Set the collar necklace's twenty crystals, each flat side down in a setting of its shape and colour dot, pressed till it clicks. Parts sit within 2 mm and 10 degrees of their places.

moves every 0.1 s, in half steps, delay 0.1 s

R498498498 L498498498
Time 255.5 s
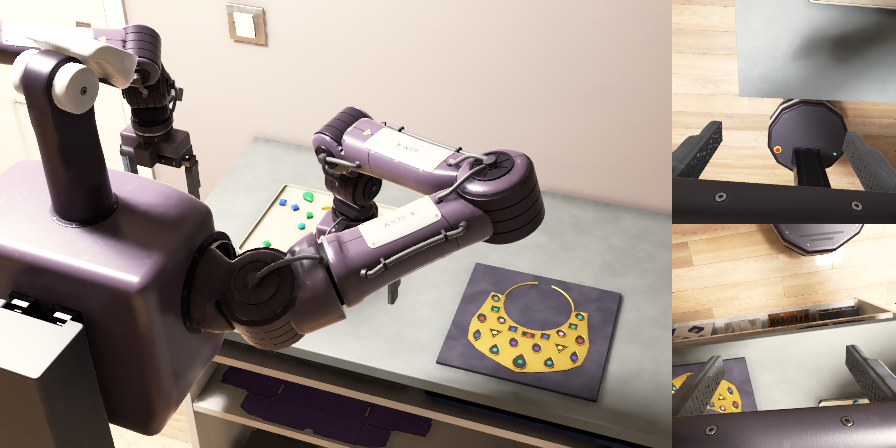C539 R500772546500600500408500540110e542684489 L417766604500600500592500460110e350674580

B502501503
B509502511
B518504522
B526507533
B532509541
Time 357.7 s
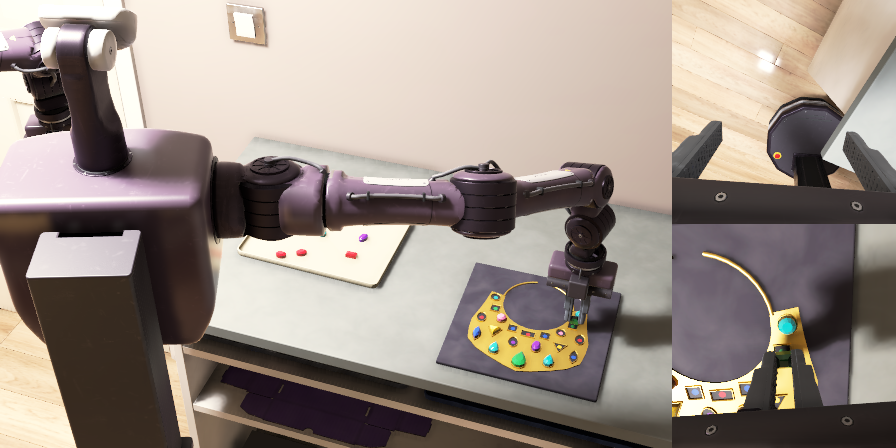C539 R597823578500600500593500464013e544722535 L365783642500600500600500499110e313691593

R496498499
R494498499
hold
hold
hold
R498504498
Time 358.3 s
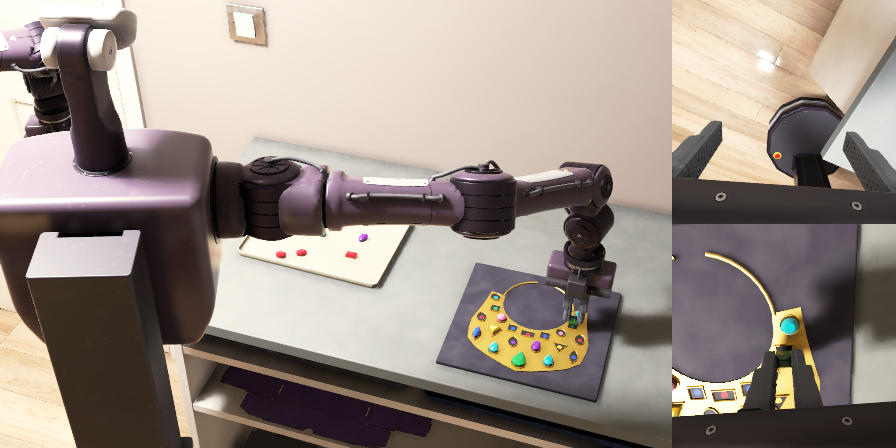C539 R596823578500600500593500464013e544722535 L365783642500600500600500499110e313691593

R499510496500498500500
R499510496
R498506498
R498504498
R498504498
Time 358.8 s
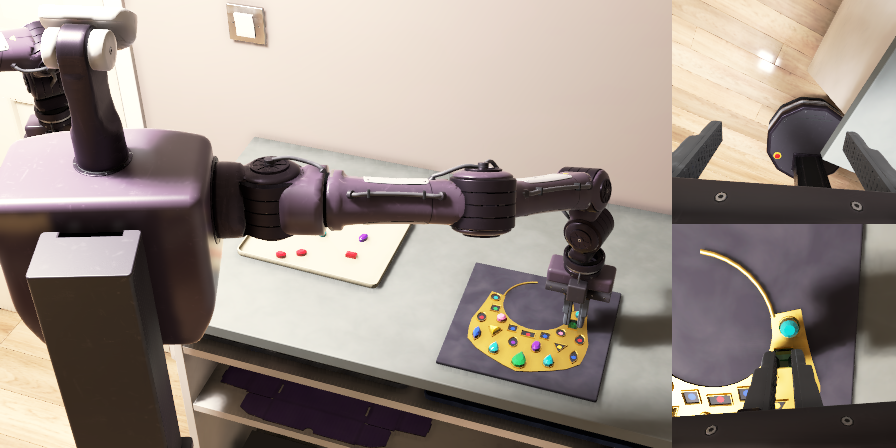C539 R597826578500600500594500465013e544723536 L365783642500600500600500499110e313691593

R498506498
R498512498
R498516498
R498518498
hold
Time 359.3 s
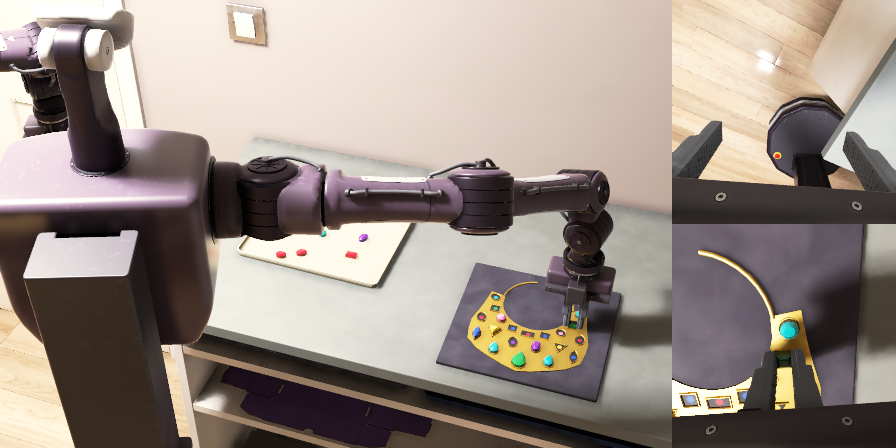C539 R597826578500600500593500464013e544723537 L365783642500600500600500500110e313691593

hold
R498510498
R498504498
R498498498
R498494498
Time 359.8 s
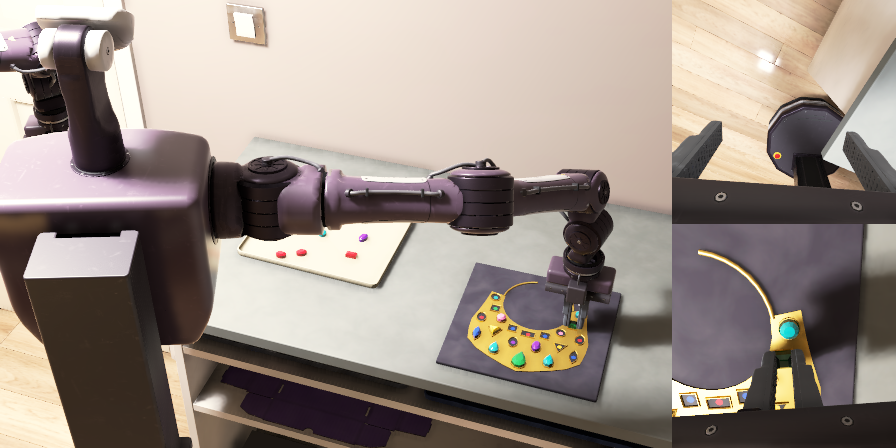C539 R597826578500600500594500465013e544723537 L365783642500600500600500500110e313691593

R496492497
hold
hold
hold
hold
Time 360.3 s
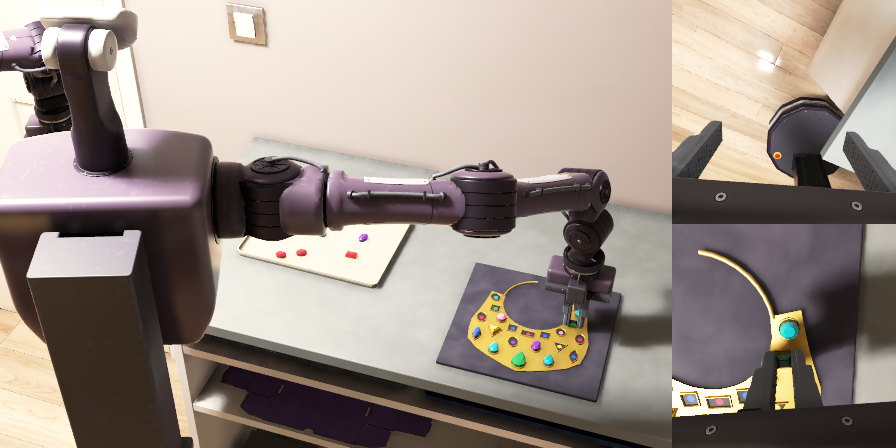C539 R597826578500600500594500465013e544723536 L365783642500600500600500499110e313691593

hold
R498500498
R498502498500500500510
R498500498500500500505
hold
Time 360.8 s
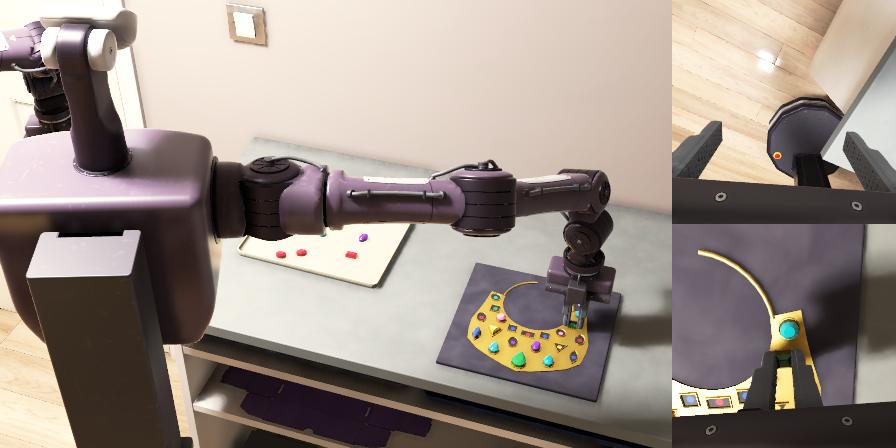C539 R597826578500600500594500465013e544723536 L365783642500600500600500499110e313691593

hold
hold
hold
hold
R496486497
R496476497
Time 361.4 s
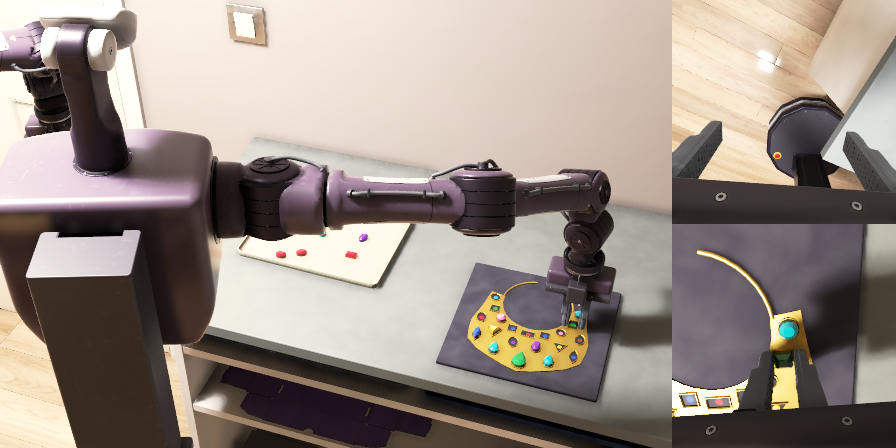C539 R597826578500600500594500465018e544723536 L365783642500600500600500499110e313691593

R491472505
R480472513500498500510e499506492
R464476527
R448482539
R432488555
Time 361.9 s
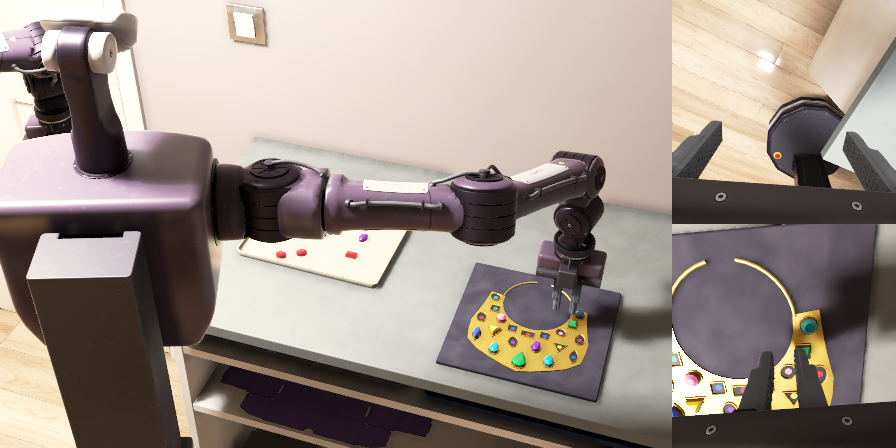C539 R591819583500600500594500465018e544723532 L365783642500600500600500499110e313691593

R420492564500498500500
R414496569
R414498569
R416498567
R416498567500498500500
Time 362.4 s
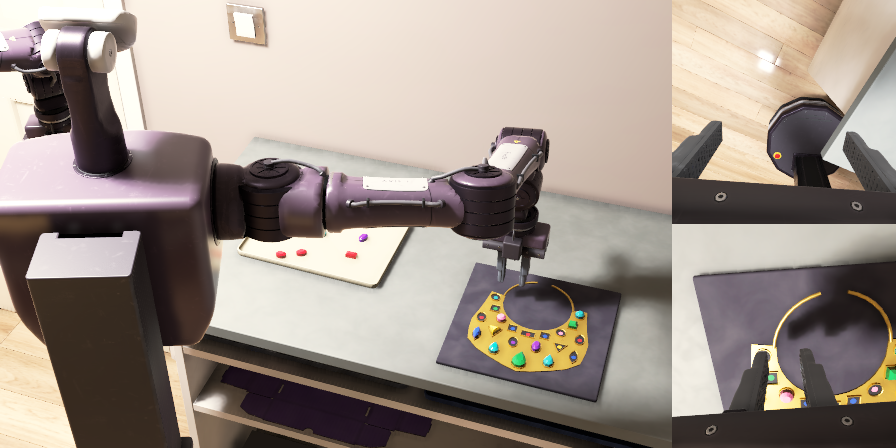C539 R569818601500600500594500466028e544723536 L365783642500600500600500500110e313691593

R414498569
R414498569502498500500e498500558
R414498567e495498566
R416498567500498500500e492500572
R416498567e487504577
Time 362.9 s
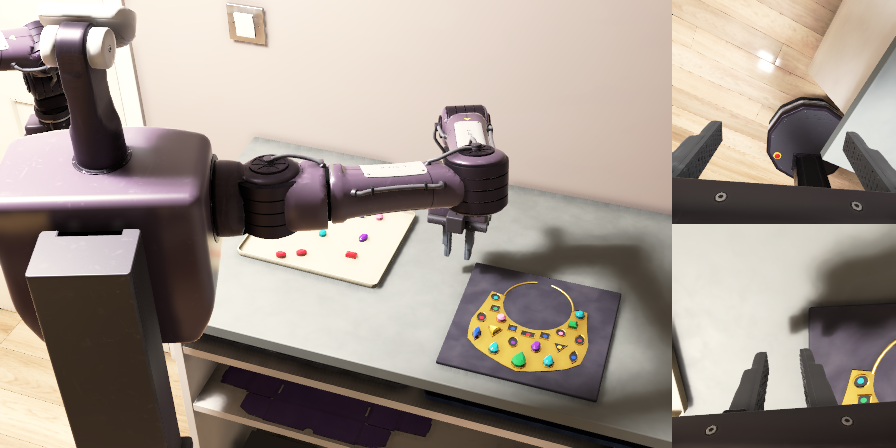C539 R546818621500600500595500468028e544723549 L365783642500600500600500499110e313690593

R418496569e481502578
R416496567500498500500e474500581
R416498567
R414498567502498500500
R414498569
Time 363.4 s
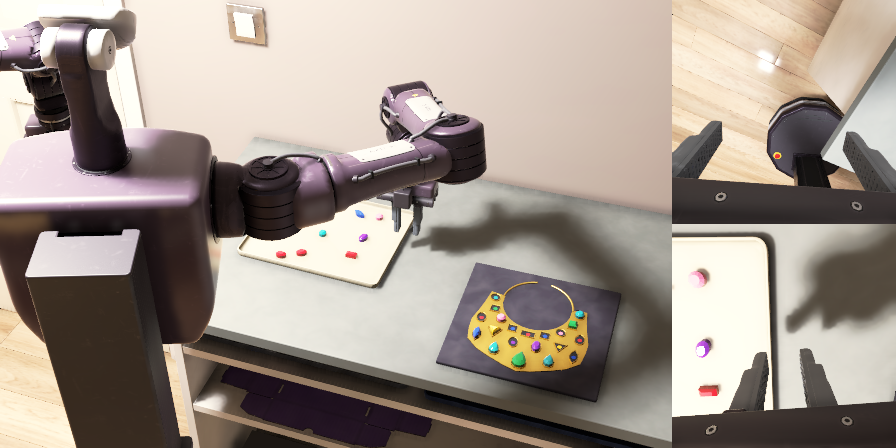C539 R523818640500600500595500469028e538724570 L365783642500600500600500500110e313691593

R416498567500498500500
R416498567
R416500569
R416504565500498500500e425502576
R425510556e422492568
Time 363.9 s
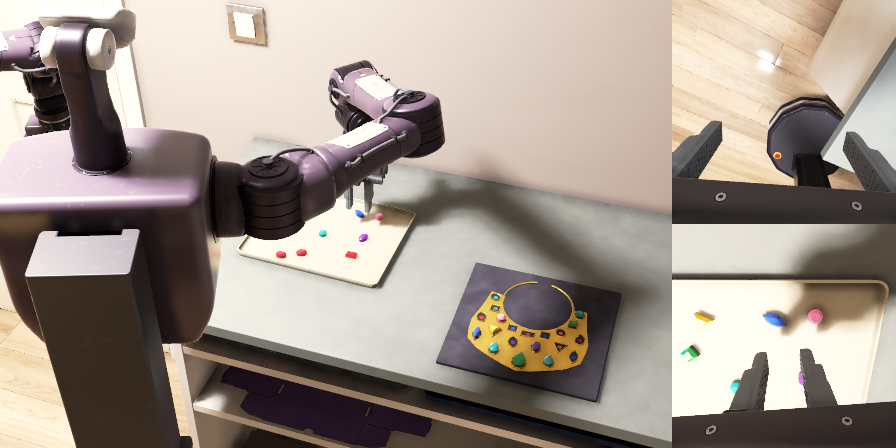C539 R499819660500600499595500470028e524726591 L365783642500600500600500500110e313691593

R438510550502498500500
R453516536
R466520524
R482516516
R491514507
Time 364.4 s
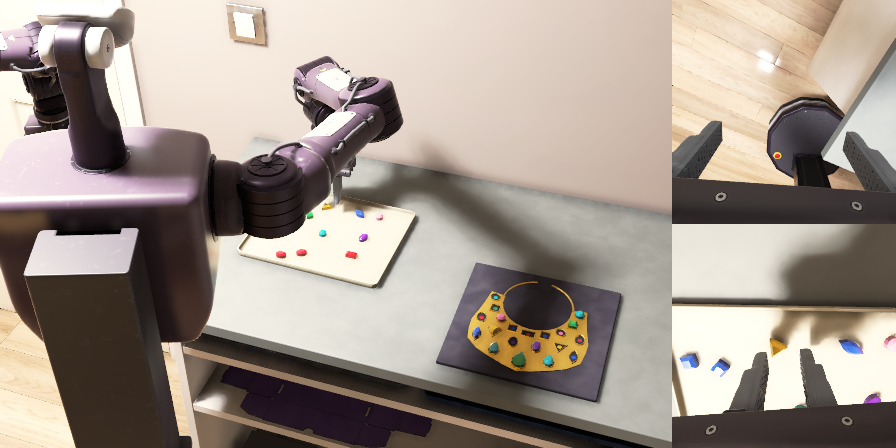C539 R486824671500600500596500472028e507727604 L365783642500600500600500500110e313691593

R496508499
R498500498
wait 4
R501498496
hold
R501498496
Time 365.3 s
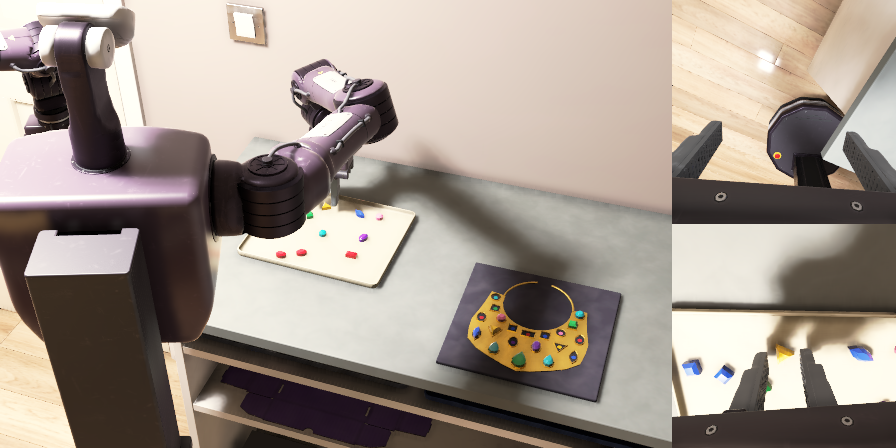C539 R485825672500600500596500472028e505728605 L365783642500600500600500500110e313691593

hold
hold
R500506498500498500500
R502512498
R500512498
R501508496
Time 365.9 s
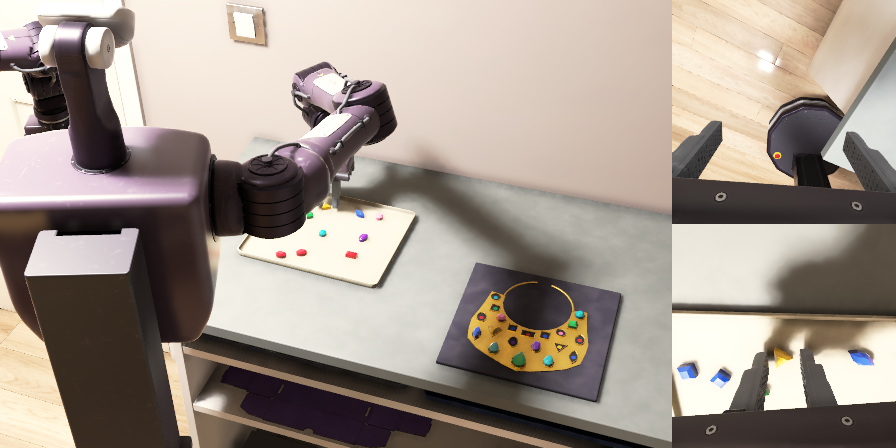C539 R485827672500600500596500472028e505729606 L365783642500600500600500499110e313691593

hold
R501498496
R500496498500500500472
hold
R499498496
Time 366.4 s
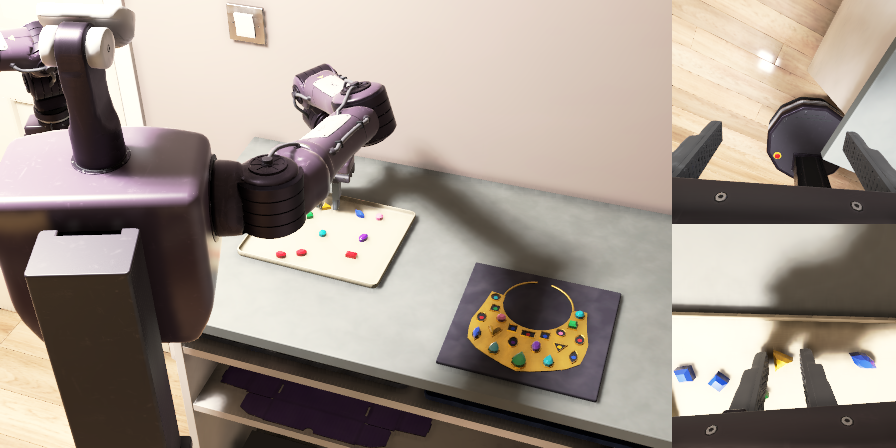C539 R486828672500600500596500472028e504729606 L365783642500600500600500499110e313691593

hold
hold
hold
R501496496
R500486498
R501474496
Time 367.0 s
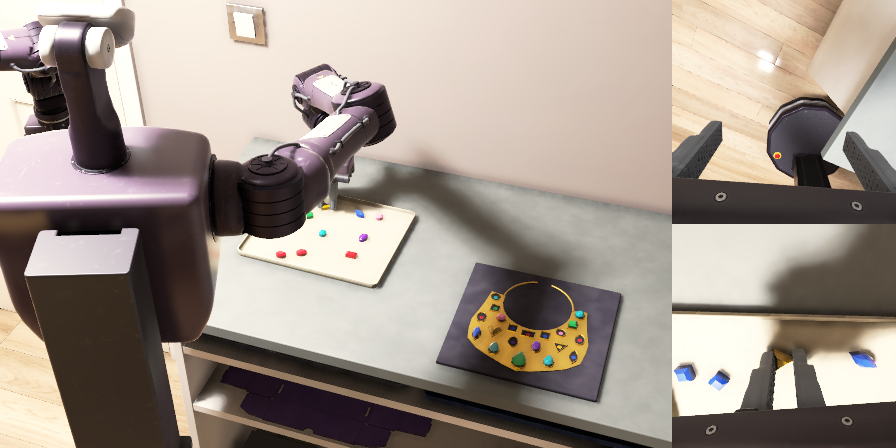C539 R485828672500600500596500472016e505729606 L365783642500600500600500499110e313691593

R506468489500498500500
R515468480500496500500
R531472464500494500500
R546478448500492500500
R562484434500492500500
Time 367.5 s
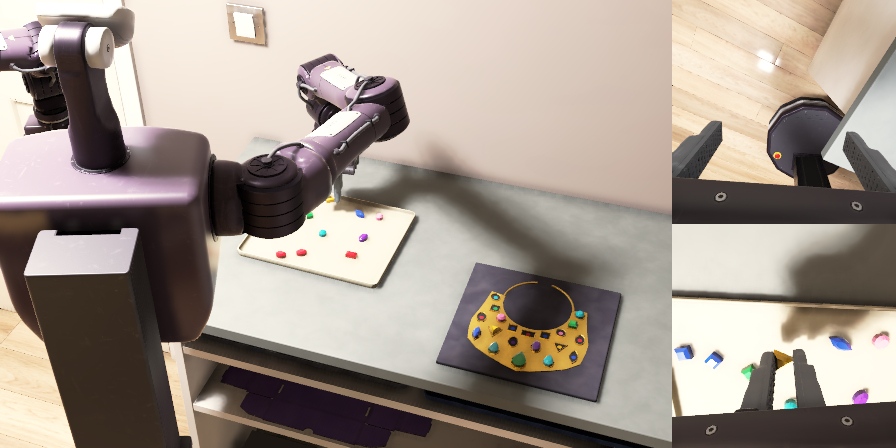C539 R489820668500600500597500475016e512725602 L365783642500600500600500500110e313691593

R573492423500492500500
R576496418500492500500
R576498418500492502500
R576498420500492500500
R576498418498492500500
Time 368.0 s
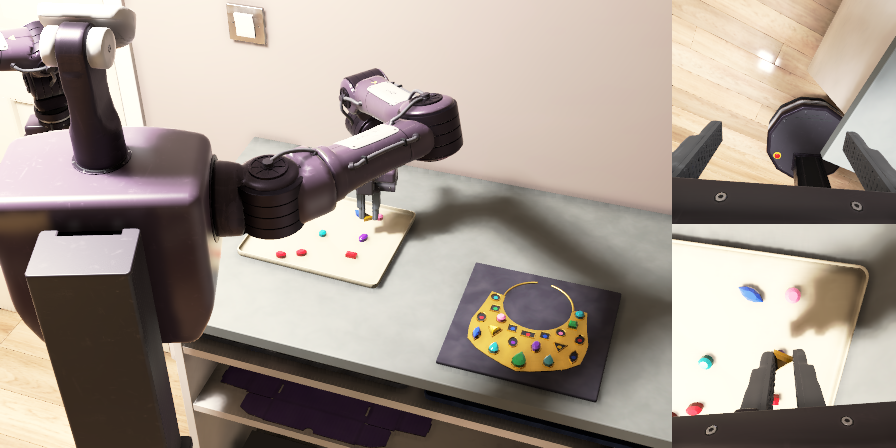C539 R511818645500600501599500484016e535722577 L365783642500600500600500499110e313691593

R574498418498492500500
R574500420500492500500
R576498420500492500500
R576498420500492500500
R574498420500492500500
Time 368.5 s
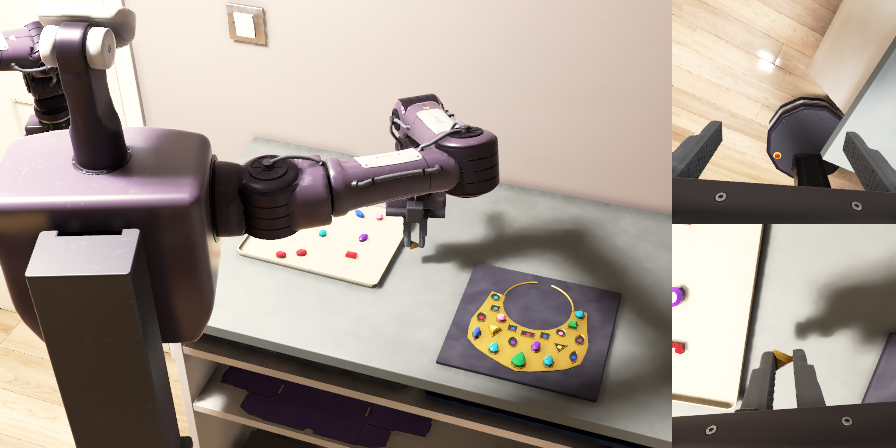C539 R531818626500600500600500491016e542722557 L365783642500600500600500499110e313691593

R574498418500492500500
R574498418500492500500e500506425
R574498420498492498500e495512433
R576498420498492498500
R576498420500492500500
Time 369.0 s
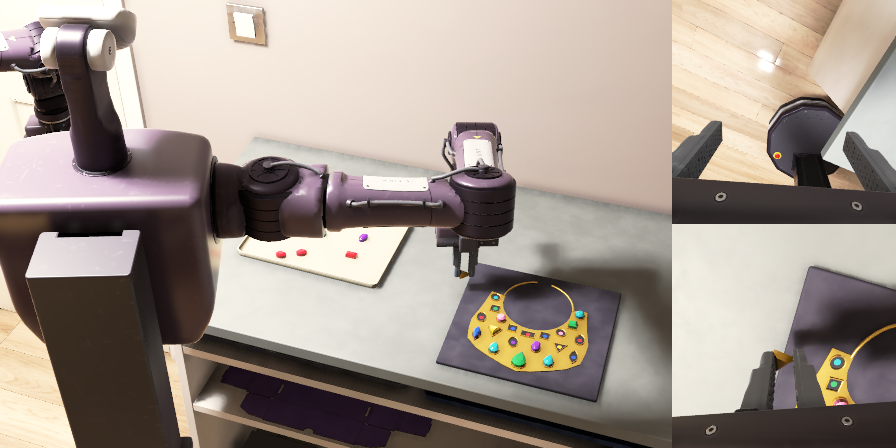C539 R554818601500600500600500500016e544724531 L365783642500600500600500499110e313691593

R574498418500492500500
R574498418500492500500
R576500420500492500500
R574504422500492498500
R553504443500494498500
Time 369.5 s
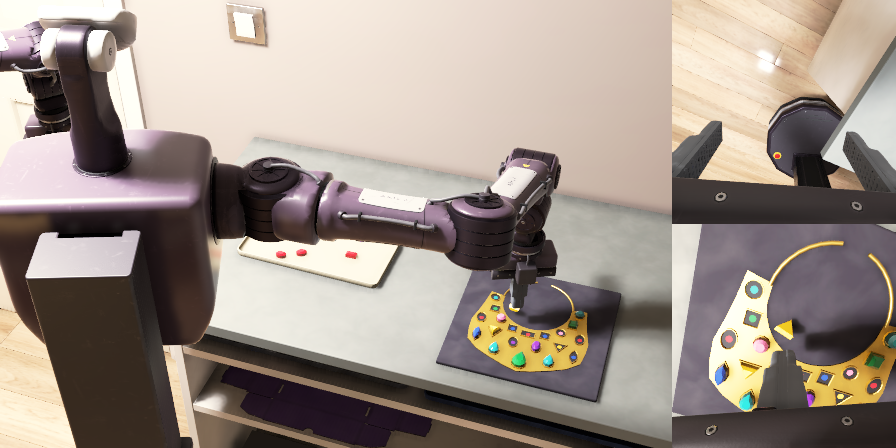C539 R574819581499600500600501507000e542724520 L365783642500600500600500499110e313691593

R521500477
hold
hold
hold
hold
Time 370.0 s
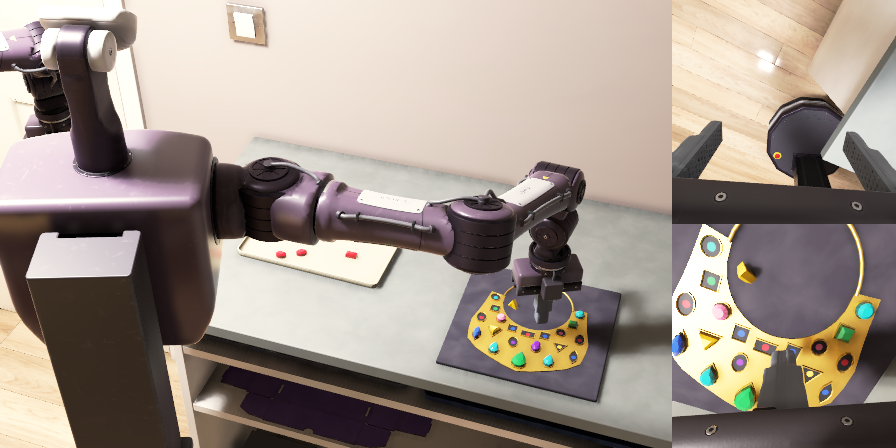C539 R581819574500600500600500509000e541723518 L365783642500600500600500499110e313691593

R494498503500508500500
R489498509500518500500
R483498518500528500500
R479500523500534500500
R476500525500538500500
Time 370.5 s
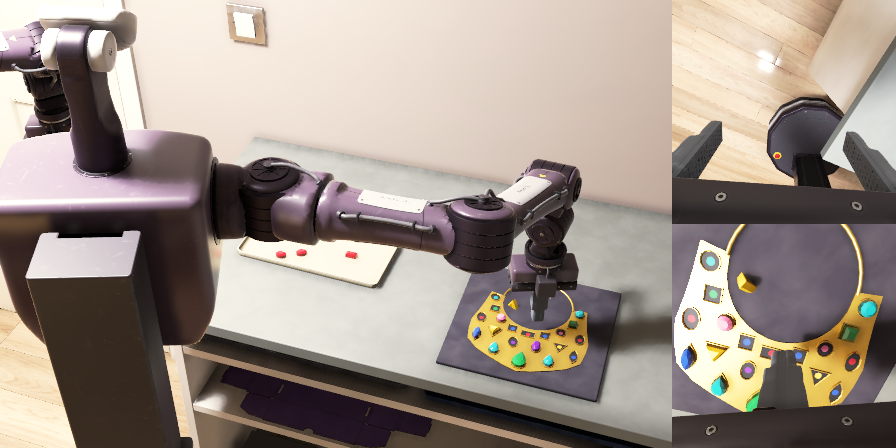C539 R579819577500600500600500497000e541723519 L365783642500600500600500499110e313691593

R477500523500538500500
R477498523500538500500
R477498523500538500500
R477502523500538500500e502508516
R477504523500538500500e502510514
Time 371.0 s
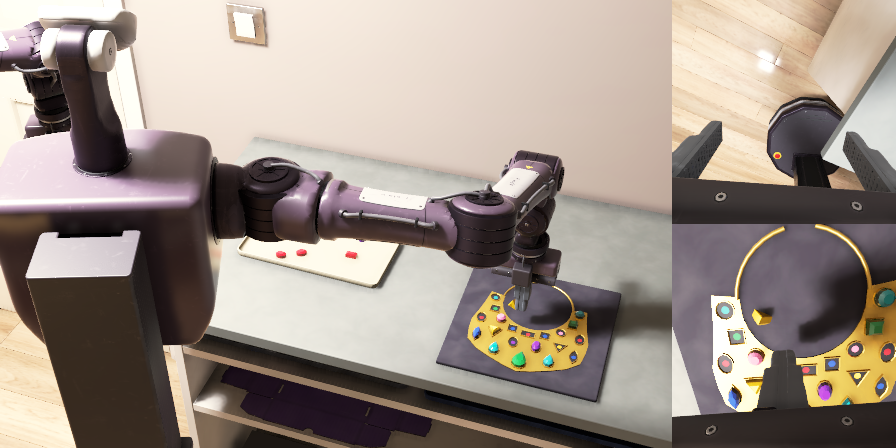C539 R573820584500600500592500461000e542724522 L365783642500600500600500499110e313691593

R479506521500538500500
R482508516500536500500
R486510512500534500500
R491512509500530500500
R493510505500522500500
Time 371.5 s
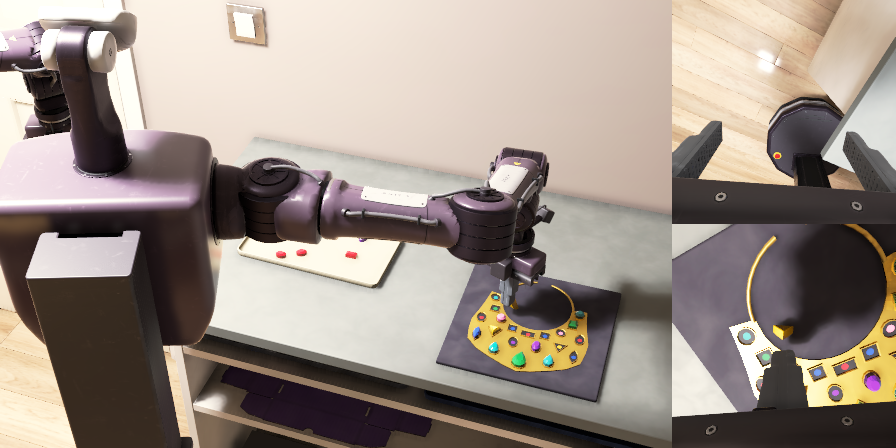C539 R568822589500600500573500431000e543725526 L365783642500600500600500499110e313691593

R496508499500514498500
R496504497502508498500
hold
R498496498
hold
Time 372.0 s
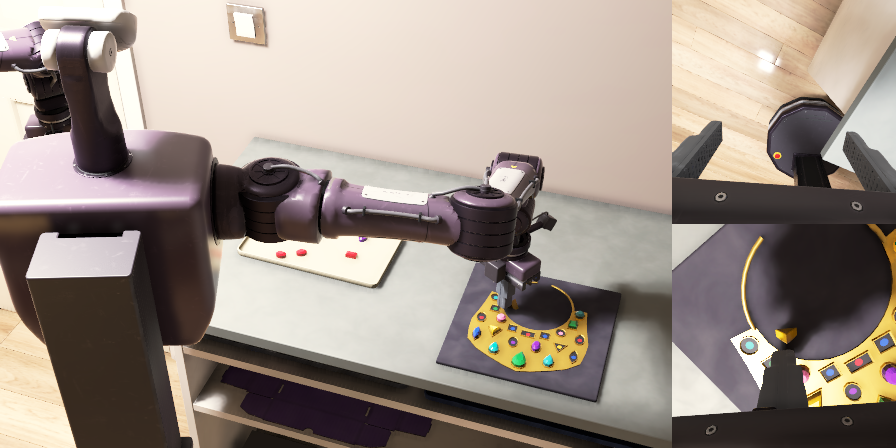C539 R567825590500600500563500423000e543725527 L365783642500600500600500499110e313691593

hold
hold
R498498500
hold
hold
hold
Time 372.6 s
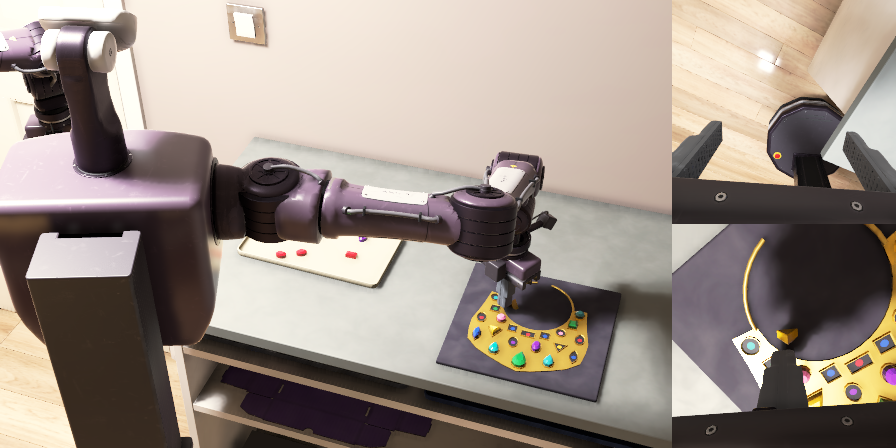C539 R567824591500600500564500423000e543725527 L365783642500600500600500499110e313691593

R500500500
R504500503
R504498503498498500500
R503494505
R505494505500500500500
R507494505
